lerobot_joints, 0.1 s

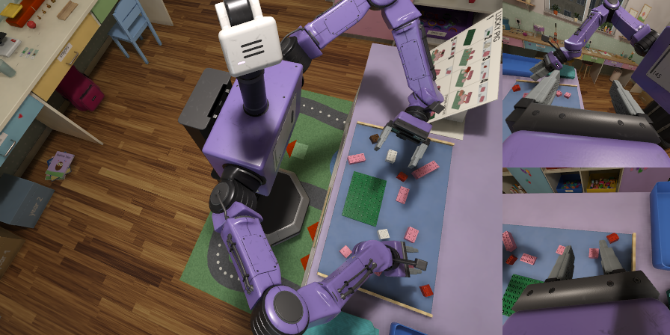R joints 122 45 32 114 17 31 90, 597 -190 164, 73 25 -64, 31 -95 -1, 48. L joints 130 38 27 106 64 -77 76, 446 57 320, -21 -98 -7, -97 20 10, 94. Torso joints 788. Base. Camera 258 -362 1077, -24 30 -92, 92 36 -13
{"right_j1.pos": 122.5, "right_j2.pos": 44.9, "right_j3.pos": 32.4, "right_j4.pos": 114.1, "right_j5.pos": 17.0, "right_j6.pos": 31.5, "right_j7.pos": 90.5, "right_grip.pos": 51, "left_j1.pos": 129.5, "left_j2.pos": 38.3, "left_j3.pos": 26.7, "left_j4.pos": 105.9, "left_j5.pos": 63.5, "left_j6.pos": -76.9, "left_j7.pos": 75.9, "left_grip.pos": 100, "t1.pos": 787.5, "forward.pos": 0.0, "left.pos": 0.0, "turn_left.pos": 0.0}

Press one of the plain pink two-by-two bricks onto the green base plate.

{"right_j1.pos": 114.9, "right_j2.pos": 36.9, "right_j3.pos": 36.0, "right_j4.pos": 105.3, "right_j5.pos": 19.5, "right_j6.pos": 38.7, "right_j7.pos": 94.4, "right_grip.pos": 51, "left_j1.pos": 129.5, "left_j2.pos": 38.2, "left_j3.pos": 26.8, "left_j4.pos": 105.8, "left_j5.pos": 63.6, "left_j6.pos": -77.0, "left_j7.pos": 76.0, "left_grip.pos": 100, "t1.pos": 787.5, "forward.pos": 0.0, "left.pos": 0.0, "turn_left.pos": 0.0}
